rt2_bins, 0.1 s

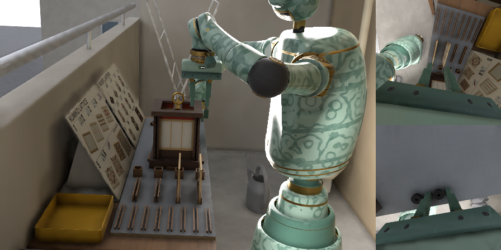R 409 -286 791, 1 0 -100, 4 -100 0, 36. L 400 271 1080, 1 -1 -100, 100 4 1, 30. Base. Camera 397 1537 1415, 3 -95 -31, -100 -4 4

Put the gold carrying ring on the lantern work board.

0 128 128 135 128 128 128 171 128 128 128 128 128 128 185 128 128 128
